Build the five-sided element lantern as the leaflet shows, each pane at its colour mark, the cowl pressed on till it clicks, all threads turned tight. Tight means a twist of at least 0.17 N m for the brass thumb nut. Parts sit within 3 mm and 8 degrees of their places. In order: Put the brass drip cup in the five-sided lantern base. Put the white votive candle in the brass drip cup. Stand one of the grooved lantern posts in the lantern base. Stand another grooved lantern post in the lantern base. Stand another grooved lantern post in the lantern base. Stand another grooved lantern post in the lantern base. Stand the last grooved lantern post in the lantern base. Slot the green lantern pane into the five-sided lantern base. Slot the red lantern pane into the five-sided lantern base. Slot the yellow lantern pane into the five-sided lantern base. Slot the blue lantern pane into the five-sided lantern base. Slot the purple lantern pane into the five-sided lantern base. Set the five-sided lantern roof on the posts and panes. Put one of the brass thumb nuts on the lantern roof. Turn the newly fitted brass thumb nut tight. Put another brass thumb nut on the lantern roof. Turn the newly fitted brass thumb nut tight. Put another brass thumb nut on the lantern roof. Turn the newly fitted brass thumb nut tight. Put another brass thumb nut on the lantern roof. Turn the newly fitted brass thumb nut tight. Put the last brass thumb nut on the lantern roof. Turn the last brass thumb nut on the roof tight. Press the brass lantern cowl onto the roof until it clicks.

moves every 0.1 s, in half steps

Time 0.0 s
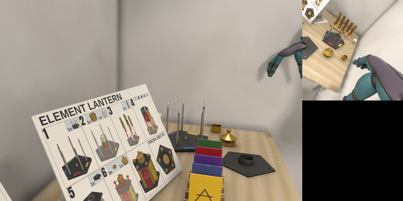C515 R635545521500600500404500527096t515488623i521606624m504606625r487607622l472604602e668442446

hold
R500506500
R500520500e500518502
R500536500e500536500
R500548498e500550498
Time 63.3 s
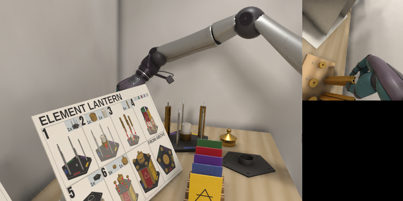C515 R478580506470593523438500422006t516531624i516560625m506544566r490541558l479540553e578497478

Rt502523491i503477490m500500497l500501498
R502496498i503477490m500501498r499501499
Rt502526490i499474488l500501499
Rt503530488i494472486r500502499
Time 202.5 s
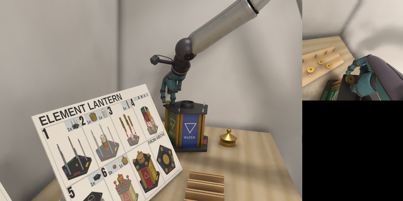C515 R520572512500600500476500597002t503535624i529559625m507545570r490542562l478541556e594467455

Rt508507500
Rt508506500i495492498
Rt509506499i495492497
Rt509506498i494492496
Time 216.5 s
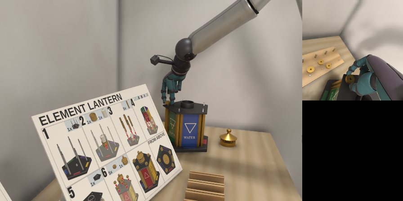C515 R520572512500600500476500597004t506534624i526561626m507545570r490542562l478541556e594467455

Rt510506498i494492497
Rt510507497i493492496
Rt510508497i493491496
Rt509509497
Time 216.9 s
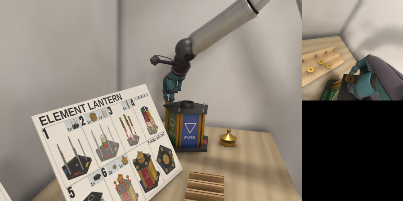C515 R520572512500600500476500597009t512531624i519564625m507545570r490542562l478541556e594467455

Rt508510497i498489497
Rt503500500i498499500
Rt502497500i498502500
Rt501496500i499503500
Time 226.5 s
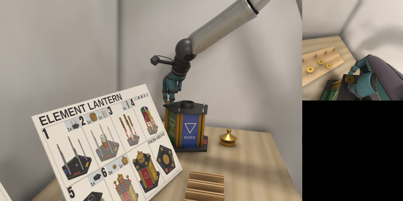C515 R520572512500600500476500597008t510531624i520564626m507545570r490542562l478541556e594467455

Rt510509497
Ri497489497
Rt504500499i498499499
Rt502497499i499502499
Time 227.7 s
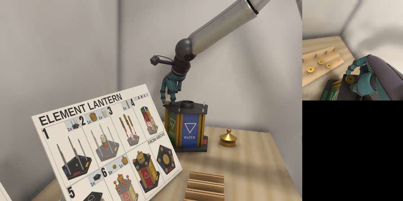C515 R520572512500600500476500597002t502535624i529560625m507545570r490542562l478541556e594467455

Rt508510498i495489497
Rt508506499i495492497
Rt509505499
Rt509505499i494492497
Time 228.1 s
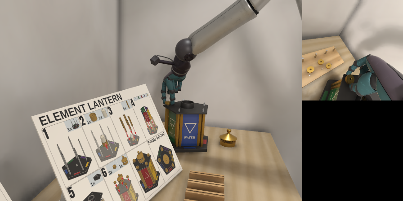C515 R520572512500600500476500597003t504534624i527561626m507545570r490542562l478541556e594467455

Rt510506498i494492497
Rt510507498i493492497
Rt511508498
Rt510509497i495490496
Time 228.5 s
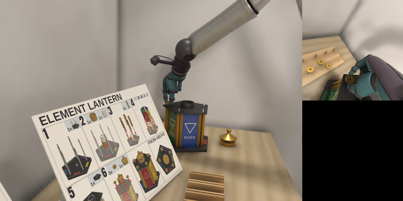C515 R520572512500600500476500597008t510531624i520564626m507545570r490542562l478541556e594467455

Rt509510497
Ri498489497
Rt503498500i499501500
Rt502496500i499504500
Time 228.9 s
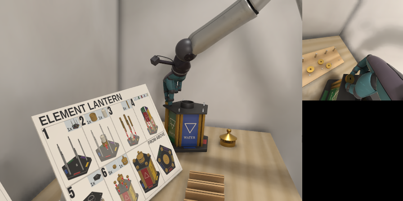C515 R520572512500600500476500597011t516529625i515565626m507545570r490542562l478541556e594467455

Rt499496499i501503499
Rt494498499i506501499
Rt488502500i511498500
Rt486505500i513495500
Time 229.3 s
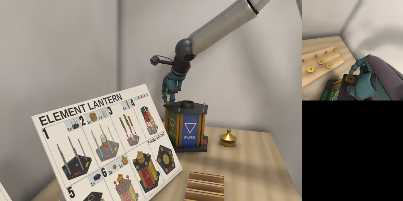C515 R520572512500600500476500597013t508527624i524566625m507545570r490542562l478541556e594467455

Rt491507500i509494500
Rt498508499i502493499
Rt505510499i496490498
Rt507510499i494489498
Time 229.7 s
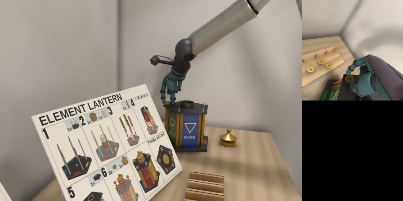C515 R520572512500600500476500597002t503535624i529560625m507545570r490542562l478541556e594467455

Rt508506500i495491498
Rt508506499i495492497
Rt509506499i495492497
Rt509506498i494492497
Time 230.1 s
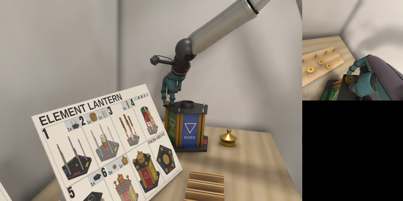C515 R520572512500600500476500597005t505533624i526561626m507545570r490542562l478541556e594467455

Rt510507498i494492497
Rt511508498i494491497
Rt511509497i495491496
Ri496490496
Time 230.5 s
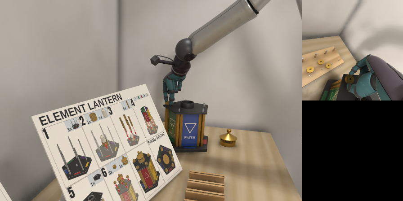C515 R520572512500600500476500597009t513530624i518564625m507545570r490542562l478541556e594467455

Rt507510497
Rt503499500i498500500
Rt502496500i498503500
Rt501496500i499503500
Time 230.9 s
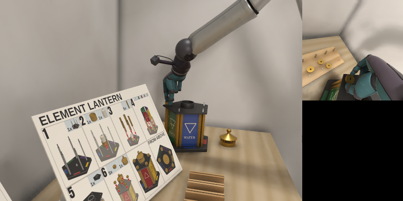C515 R520572512500600500476500597013t516527624i515566625m507545570r490542562l478541556e594467455

Rt497498500i504502500
Rt491501500i510499500
Rt486504500i513496500
Rt488506500i511494500
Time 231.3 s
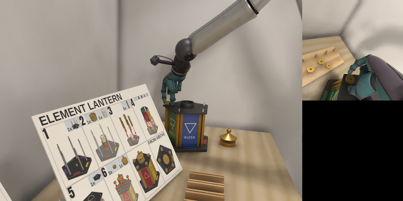C515 R520572512500600500476500597013t507527625i525566625m507545570r490542562l478541556e594467455

Rt495507499i505493499
Rt503509499i498491498
Rt507511499i494490498
Rt508507500
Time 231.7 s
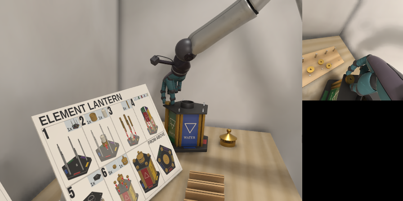C515 R520572512500600500476500597002t504535624i528560626m507545570r490542562l478541556e594467455

Rt508506499
Rt508506499i495492497
Rt509506498
Rt510506498i494492496
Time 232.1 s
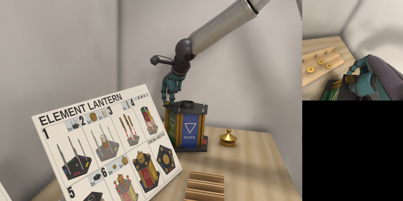C515 R520572512500600500476500597005t506533624i525561626m507545570r490542562l478541556e594467455

Rt510507497i494492496
R502500498t510508497i494491496
Rt509509497i495490497
Rt508510497i496490497
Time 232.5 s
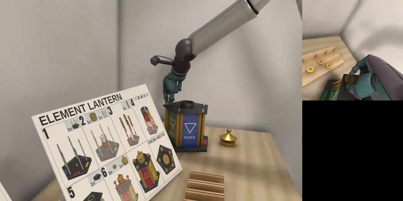C515 R520572512500600500476500597009t513530624i518564625m507545570r490542562l478541556e594467455

Rt504500500i497499500
Rt502498500i499502500
Rt501496500i499503500
Rt499497500i502503500
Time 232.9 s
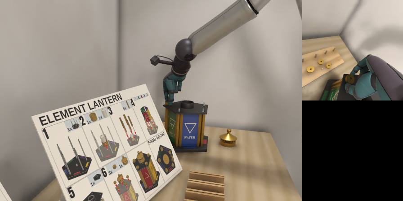C515 R520572512500600500476500597014t517527624i515567626m507545570r490542562l478541556e594467455

Rt493499500i507501500
Rt487503500i512497500
Rt487506500i513494500
Rt492507499i508493499
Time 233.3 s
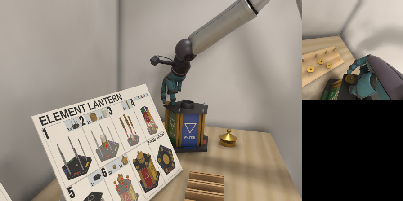C515 R520572512500600500476500597011t504529624i527565626m507545570r490542562l478541556e594467455

Rt500508499i501492498
Rt505510499i495490498
Rt508510499i494490497
Rt508506500i495492498
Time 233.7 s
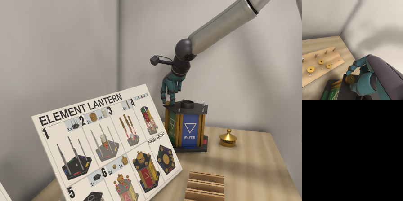C515 R520572512500600500476500597002t504535624i528560625m507545570r490542562l478541556e594467455

Ri495492497
Rt509506499i495492497
Rt509506498i494492497
Rt510506498i494492497
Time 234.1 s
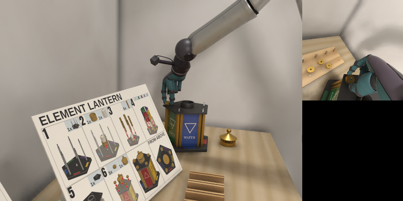C515 R520572512500600500476500597005t507533624i525562626m507545570r490542562l478541556e594467455

Rt511507497i494491496
Rt510509497i495490496
Ri496490497
Rt507511497
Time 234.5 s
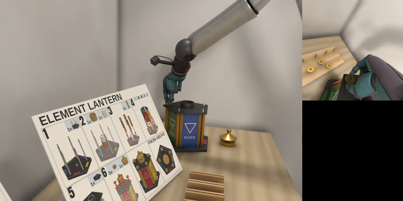C515 R520572512500600500476500597010t514530624i517564625m507545570r490542562l478541556e594467455

Rt503499500i498500500
Rt502496500i499503500
Rt500496499i500503499
Rt495498499i505502499
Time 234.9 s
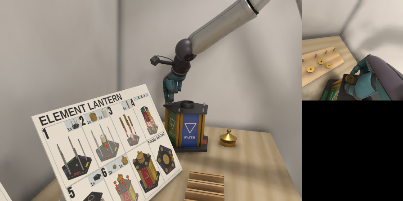C515 R520572512500600500476500597015t517526624i516567625m507545570r490542562l478541556e594467455

Rt488501500i510499500
Rt486505500i513495500
Rt490507500i510493500
Rt497508500i504493500
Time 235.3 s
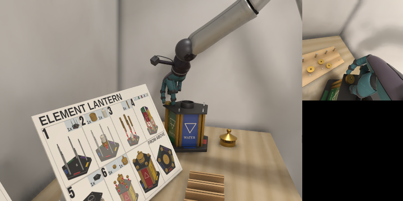C515 R520572512500600500476500597007t502531624i530562625m507545570r490542562l478541556e594467455

Rt503509499i497491498
Rt507510499i494490497
Rt508506500
Ri495492498
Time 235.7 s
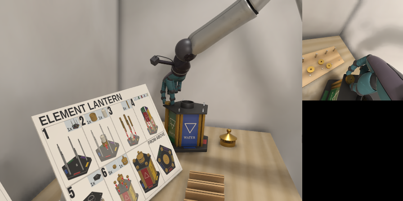C515 R520572512500600500476500597002t504535624i528560625m507545570r490542562l478541556e594468455

Rt509505499i495492498
Rt509506498i494492497
Rt510506497i494492496
Rt510507497i494491496
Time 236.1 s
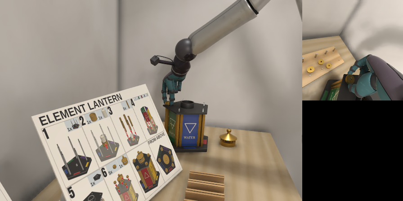C515 R520572512500600500476500597006t508532624i524562626m507545570r490542562l478541556e594467455

Rt509508497i494491496
Rt508510497i495490497
Rt507510497
Rt503500500i498499500
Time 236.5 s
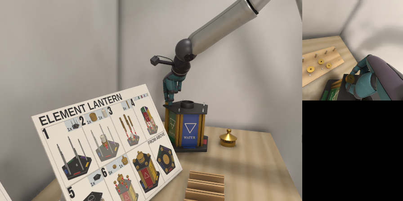C515 R520572512500600500476500597010t516530624i516564625m507545570r490542562l478541556e594467455

Rt502497500i499502500
Rt501496500i500503500
Rt498497500i503502500
Rt491500500i508500500
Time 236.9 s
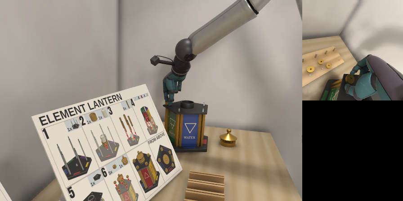C515 R520572512500600500476500597015t515526624i517567626m507545570r490542562l478541556e594467455

Rt486504500i512497500
Rt487506500i512494500
Rt493507499i506493499
Rt501509499i499492498
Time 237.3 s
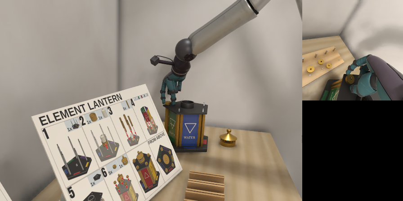C515 R520572512500600500476500597005t501532624i530561625m507545570r490542562l478541556e594467455

Rt507510499i495490497
Rt508510499i495489497
Rt508506500i495492498
Rt509505499
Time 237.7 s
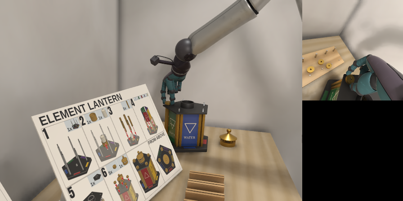C515 R520572512500600500476500597002t504535624i528560626m507545570r490542562l478541556e594467455

Rt509505499i494492497
Rt510506498i494492497
Rt510507498i494492497
Rt510508497i494491496
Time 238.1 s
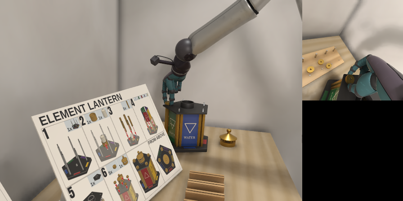C515 R520572512500600500476500597008t510531625i522563626m507545570r490542562l478541556e594467455

Rt509509497i495490496
Rt508510497i496489497
Ri498489497
Rt502498500i498501500
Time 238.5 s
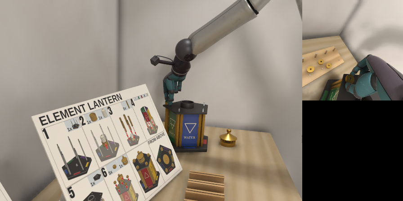C515 R520572512500600500476500597010t517530625i515564626m507545570r490542562l478541556e594467455

Rt501496499i499504499
Rt499496499i501503499
Rt494498500i507501500
Rt488502500i512498500
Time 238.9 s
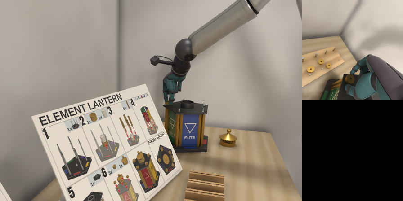C515 R520572512500600500476500597015t513526624i520567625m507545570r490542562l478541556e594467455

Rt486506500i513495500
Rt490507500i508494500
Rt498508500i502493499
Rt505510499i496490498
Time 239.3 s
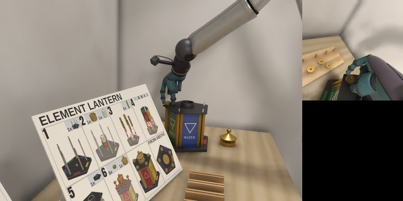C515 R520572512500600500476500597003t502534624i530560625m507545570r490542562l478541556e594467455

Rt508510499i494489498
Rt508506499i495491498
Rt508505499i495492497
Rt509505499i495492497
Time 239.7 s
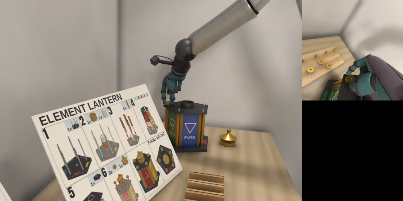C515 R520572512500600500476500597003t505534624i527561626m507545570r490542562l478541556e594467455

Rt509506498i494492496
Rt510507498i494492497
Rt510508497i494491496
Rt510509497i495490496
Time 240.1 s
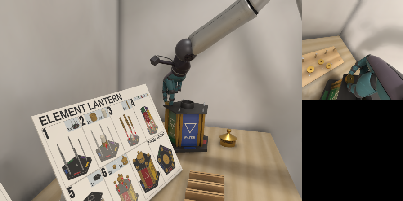C515 R520572512500600500476500597008t512531624i520564626m507545570r490542562l478541556e594467455

Ri496490497
Rt507510497
Rt503499500i498500500
Rt501496500i498503500
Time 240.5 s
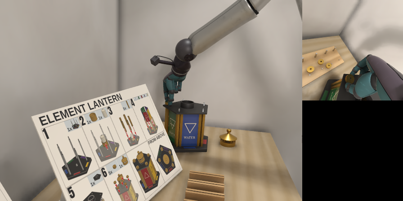C515 R520572512500600500476500597011t516529624i516565626m507545570r490542562l478541556e594467455

Rt500496500i499503500
Rt496497500i504502500
Rt490501500i509499500
Rt486504500i513496500
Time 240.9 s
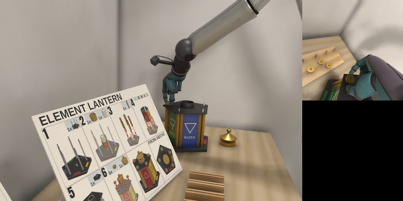C515 R520572512500600500476500597014t509526624i522567626m507545570r490542562l478541556e594467455

R502500500t488506499i511494499
Rt495507499i505493499
Rt503509499i498491498
Rt508511499i495490498
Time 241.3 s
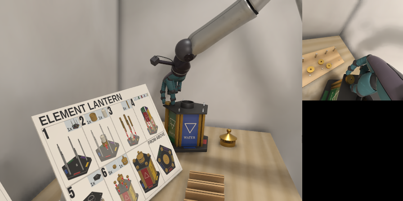C515 R520573512500600500476500597002t503535624i529560625m507545570r490542562l478541556e594468456

Rt509507500i495491498
Ri495492498
Rt509506499i495492497
Ri494492497
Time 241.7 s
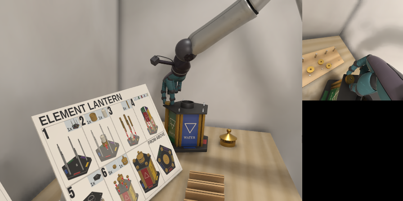C515 R520572512500600500476500597004t505534624i527561626m507545570r490542562l478541556e594468455

Rt510506498i494492497
Rt510507497i494491496
Rt510508497i494491496
Rt509509497
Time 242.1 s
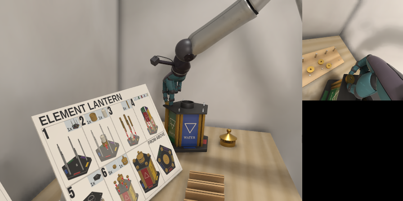C515 R520573512500600500476500597009t512530624i519564625m507545570r490542562l478541556e594468455

R502498498t508510497i497489497
Rt503500500i497499500
Rt502498500i498502500
Rt501496500i499503500
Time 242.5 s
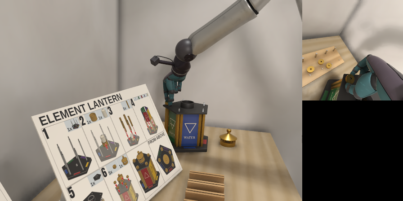C515 R520573512500600500476500597012t516528624i515566626m507545570r490542562l478541556e594468455

Rt499497500i502502500
Rt493499500i508500500
Rt487503500i512497500
Rt486506500i512495500
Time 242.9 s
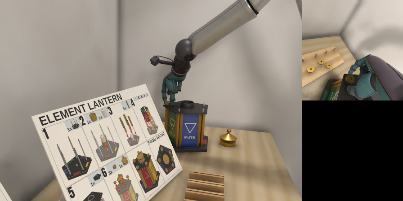C515 R520573512500600500476500597012t507528624i525566626m507545570r490542562l478541556e594468455

Rt492507499i507494499
Rt500508499i501492498
Rt506510499i496490498
Rt507510499i494489497
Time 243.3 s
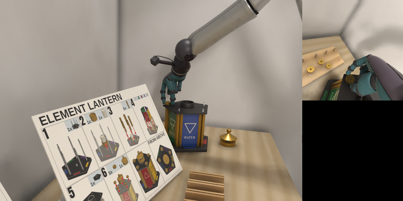C515 R520573512500600500476500597002t503535624i529560625m507545570r490542562l478541556e594468455

Rt508506500i495491498
Rt508505499i495492497
Rt509505499i494492497
Rt510506498
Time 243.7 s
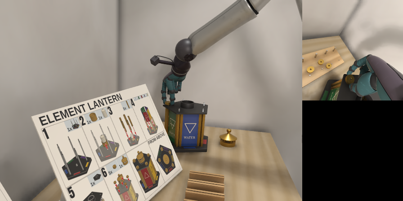C515 R520572512500600500476500597005t505533624i525562626m507545570r490542562l478541556e594468455

Rt510506498i494492497
Rt511507497i494491496
Rt510508497i494490496
Rt509509498
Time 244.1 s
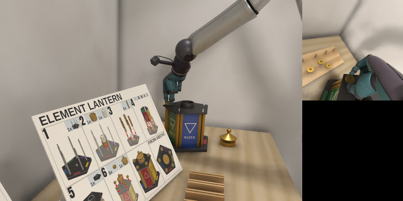C515 R520573512500600500476500597009t512530624i517564625m507545570r490542562l478541556e594468455

Rt508510497
Rt504499500i499501500
Rt503496500i499504500
Rt501496500
